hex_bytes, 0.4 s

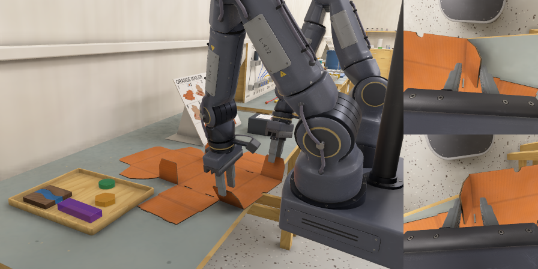R 246 396 1056, -15 97 -19, -60 -24 -77, 32. L 75 397 837, 14 97 18, -60 23 -77, 32. Base. Camera 462, 1 29 96, 100 -2 0

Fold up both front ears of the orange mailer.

800A17822776802800B537F75E28198907F97FDB67800800800
